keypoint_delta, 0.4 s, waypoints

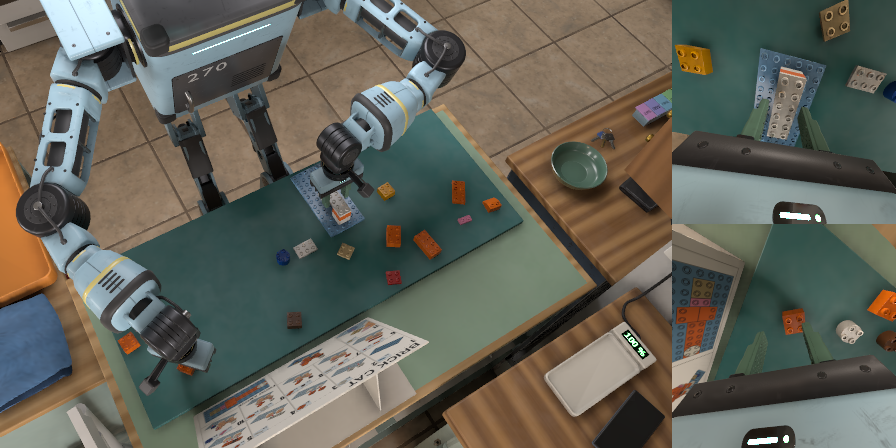R -239 1158 289, 1 100 1, -96 0 28, 49. L 50 1148 678, 1 100 1, -85 1 -53, 42. Base. Camera 2019, 4 88 47, 100 -4 0

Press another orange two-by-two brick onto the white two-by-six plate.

R485518504498499496500499502 L549473503491499500509500497 B500500500
